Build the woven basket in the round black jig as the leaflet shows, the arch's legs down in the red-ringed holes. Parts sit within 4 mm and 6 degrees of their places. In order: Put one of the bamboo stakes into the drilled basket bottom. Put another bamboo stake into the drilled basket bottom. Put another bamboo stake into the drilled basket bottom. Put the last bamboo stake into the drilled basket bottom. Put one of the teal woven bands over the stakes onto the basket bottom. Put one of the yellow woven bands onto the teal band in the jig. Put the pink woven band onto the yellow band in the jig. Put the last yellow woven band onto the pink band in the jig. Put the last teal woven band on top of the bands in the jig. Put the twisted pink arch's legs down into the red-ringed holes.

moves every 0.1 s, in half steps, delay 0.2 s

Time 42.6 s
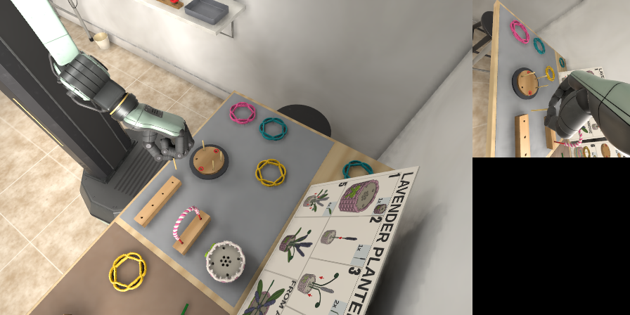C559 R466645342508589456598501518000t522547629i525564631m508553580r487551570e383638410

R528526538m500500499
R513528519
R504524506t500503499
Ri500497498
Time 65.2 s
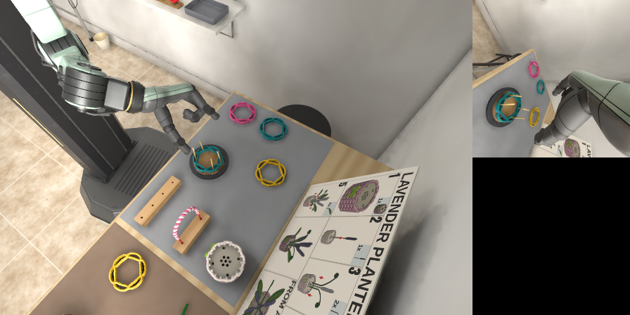C559 R481635352557575466553497585068t520497649i519615650m508552590r487548580e386619407

R573530480503486508500
R583530481503484508500
R585532479503484508500
R585532479503486508500
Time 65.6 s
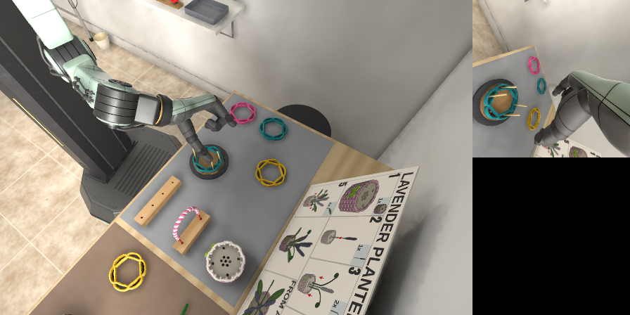C559 R496641348555579473545499589068t520497649i519615650m508552590r487548580e398616395

R581530481503486508500
R575532483504486506500
R569534482504488506500
R555536485502490504500
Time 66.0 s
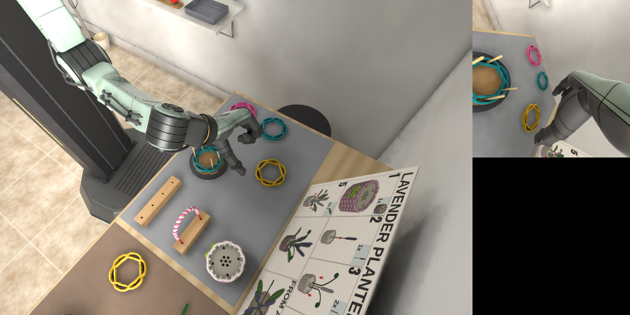C559 R514649344553583482535498594068t520497649i519615650m508552590r487548580e414609382

R541536490500492502500
R524534495500496502500
R510530499
R502520498
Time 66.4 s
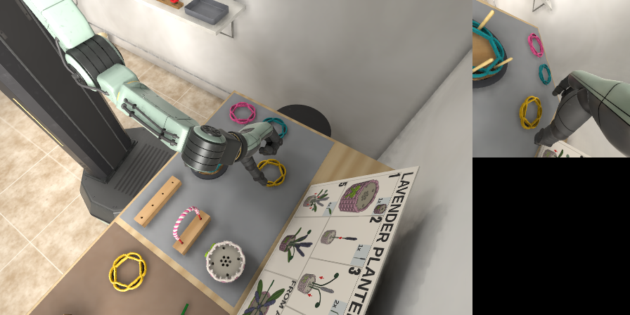C559 R524657342551585486529498596068t520497649i519615650m508552590r487548580e425602375

hold
hold
hold
R500514500
R502528498
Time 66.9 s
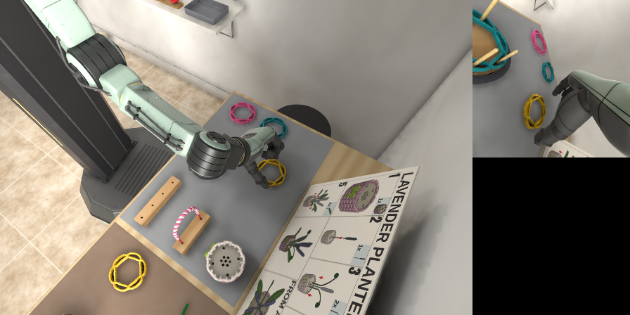C559 R524660342551585486529498596068t520497649i519615650m508552590r487548580e425601375

R502530498500498500500
R500526498
R500522500
R500518502
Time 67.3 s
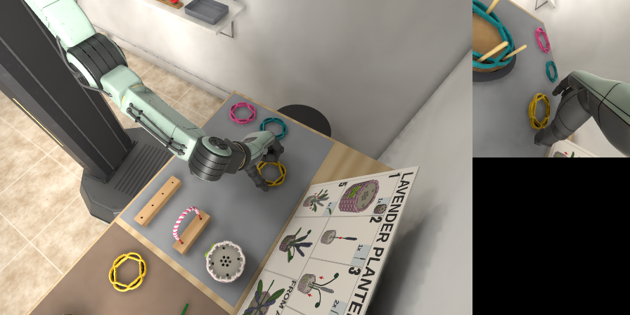C559 R524665342551585486528498596068t520497649i519615650m508552590r487548580e426600374

R500510502
hold
hold
Rt500502500
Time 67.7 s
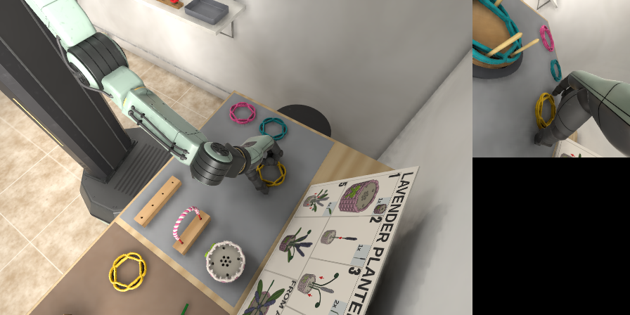C559 R524668342551585486529498596068t519497649i519615650m508552590r487548580e427600374

Rt500506500i500496500
hold
R500502500t500506500
Ri500497499
Rt501503500
Rt501503500i500501500
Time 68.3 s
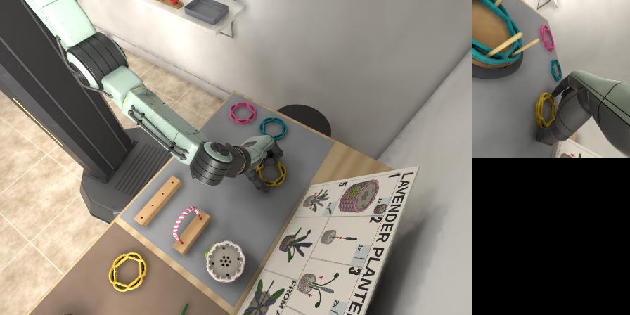C559 R524668342551585486529499596060t518503648i519610650m508552590r487548580e427600374

Rt501502500i500498500
Rt502502500i500498500
Rt502503500i500499500
Rt502508501i500496501m500500498r500501498
Rt501507501i500496501m500499496r500500497
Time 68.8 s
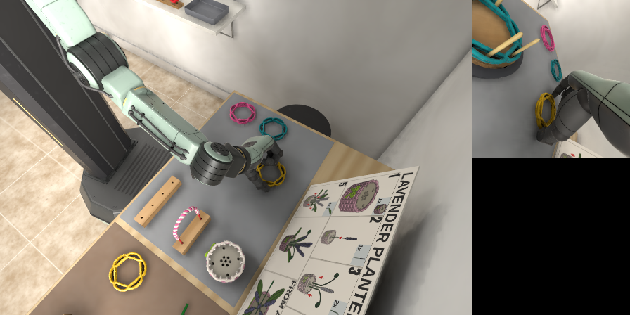C559 R524668342551585486529499596058t518503648i519608650m508552590r487548580e427600374

Rr500500496
R500498500t501506500i500495500m500500496r500500497
R500478500t502508500i501494500m500500496r500500497
R500454500i501493500m500500496r500500497
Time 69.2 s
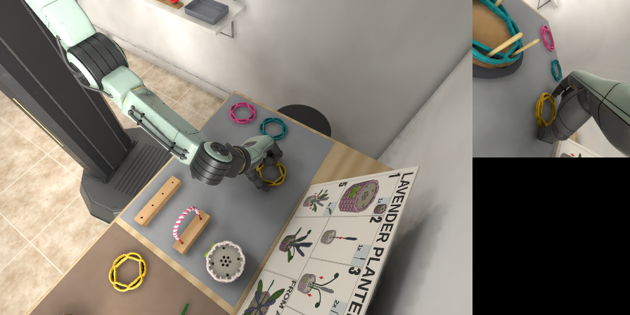C559 R524668342551585486529499596056t518505649i519608650m508552586r487548576e427600374

R496438500t500505500i500495500m500500497r500501497
R490430501500502500500t499503500i500497500m500501498
R482428505500504500500t499502500i500498500m500501500r500501500
R471434508502506500500m500500502r500500501
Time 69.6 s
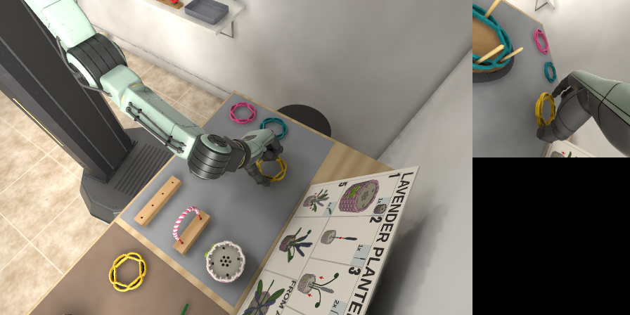C559 R524658342551585486529498596054t519507648i519607650m508552581r487549572e424602376

R453446511502510500500t500501500i500499500m500500503r500500502
R437458514500512500500m500500503r500500503
R419474519500516500500m500500503
R404490524502518500500r500499503
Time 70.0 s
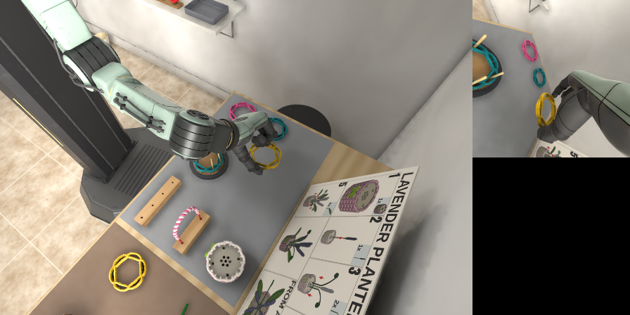C559 R515644344550585483535498594054t519507648i519608650m508552583r487549574e415608381

R396502526502520500500m500500502
R396506526500520500500i500500501
R410512523500518500500m500500501r500500501
R427520518500516502500i500499500m500500501
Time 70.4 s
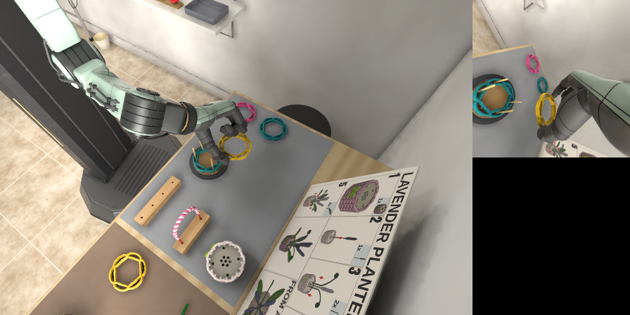C559 R494642349548584476548498588054t519507648i519608650m508552586r487548577e397616395

R451526511500510502500t501502501i500498500
R476526505t501503501i500497500
R492520502502502500500t501502500i500498500m500500499r500500499
R498510500t500503500i500497500
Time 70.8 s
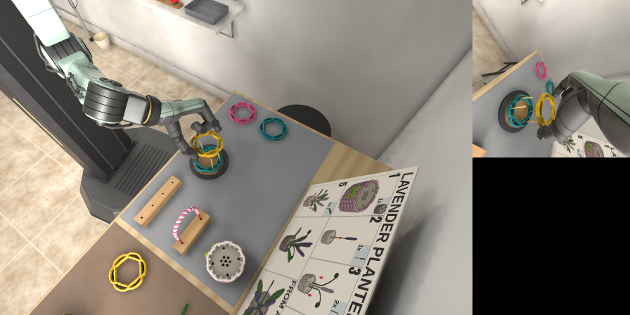C559 R480646352545584471556498583054t519507649i519608650m508552587r487549578e388619405

Rt500504500i501496500m500500498r500501498
Rt499503500i500497500m500500497r500501498
Rt499502500i500498500m500500498
Ri500499500
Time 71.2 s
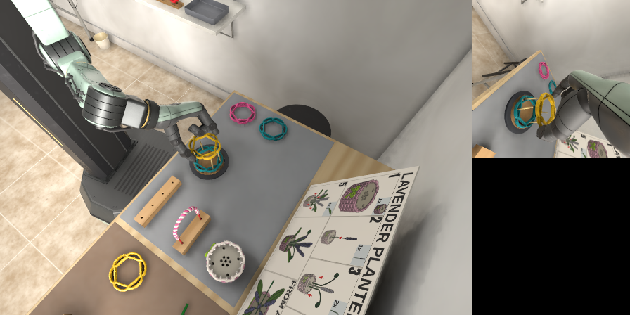C559 R479648352545585472556497582053t519508649i520607650m508552584r487549575e387619405

Rt500501500m500500501r500499501
R500500498508498504500i500499500m500500502
R502502496518498507500
R506502494518498507500m500500502r500500501
R504502496516498505500
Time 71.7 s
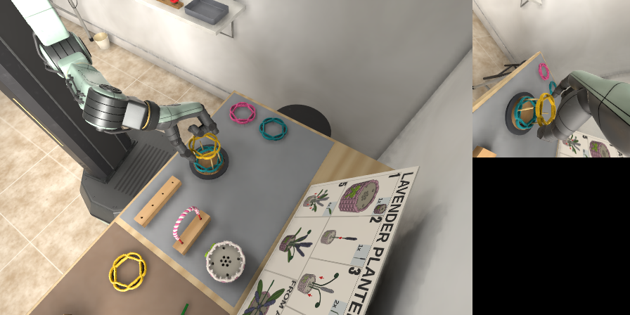C559 R479648352543587478556494583053t519508649i519607650m508552586r487549576e390618402

R502504498510498503500t501500500i500499500r500500501
R500508500r500500501
R498506498
R496504494t500501500m500500501r500500501
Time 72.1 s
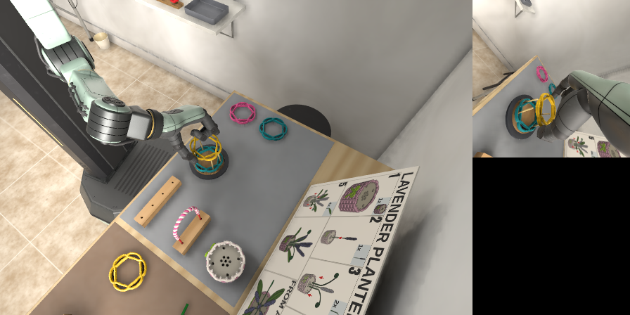C559 R480649352541590485555489583054t519507649i519607650m508552587r487549577e392618399

R497500492i500500501
R496500494
R496504498
R498508500t500502500i500498500
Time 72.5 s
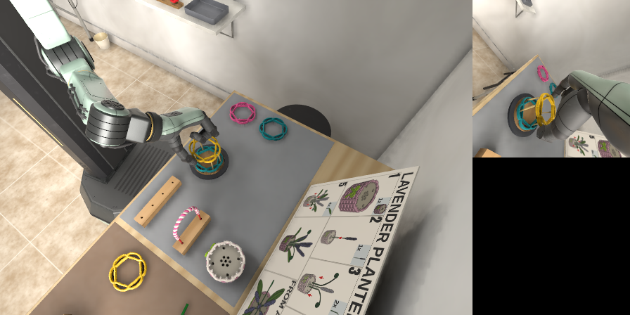C559 R479650350541590485555489583054t519507649i519608651m508552588r487549578e392618398

R502506504t500506500i500494500m500500498r500500499
R504502506t500507500i500494500m500500496r500500496
R504500506t500505500i500496500
R504500506t500503500i500498500m500500496r500500497
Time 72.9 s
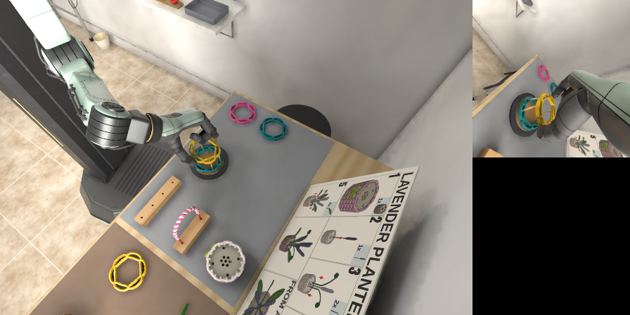C559 R479651351541590485555489583052t519508649i519606651m508552586r487549577e392618399

R502502504t500502500r500501498
R500506500t500501500i500499500m500500499r500501499
R500506498m500500502r500500501
R498502494i501500500r500500502
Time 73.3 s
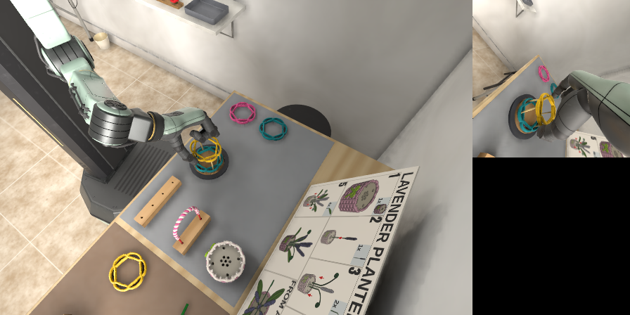C559 R480652352541590485555489583052t519509649i519606650m508552582r487549573e392618399

R497500492t500501500m500500503r500500503
Rt499500500r500500502
R500504498i500499500m500500502r500499502
R500508498
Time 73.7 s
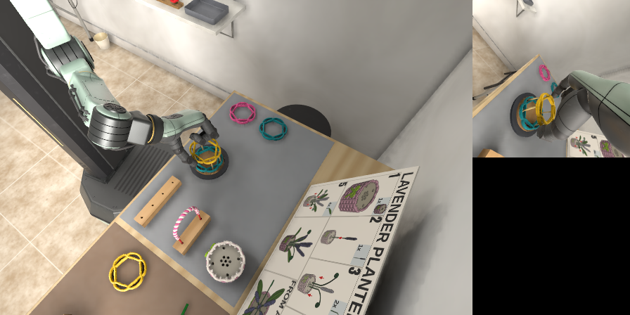C559 R479652351541590485555489583052t519509649i520607650m508552585r487549576e392618399

R500510500t501500500m500500501
R500508500m500500501r500500501
R500506500
Rm500500501
